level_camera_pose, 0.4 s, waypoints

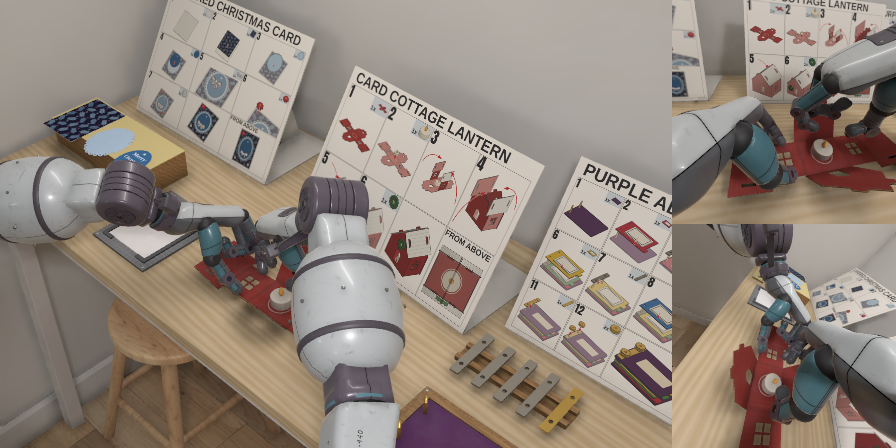R -86 947 1029, -1 100 3, -54 -3 84, 26, tips 24 26 134, 25 91 135, 9 54 92. L -150 987 1082, 44 82 -37, -63 -1 -78, 26, tips 22 -24 153, 22 -87 155, 9 -55 79. Base. Camera 1006, 0 63 78, 100 0 0
R479737507499600503446497584026t500500500i500500500m500500500 L463747520544582463437499422026t500500500i500500500m500500500 B500500500

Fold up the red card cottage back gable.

R478741508499600503446497584027t500499500m500499499 L463747520544582463437499422011t500489498i501508498m500501501
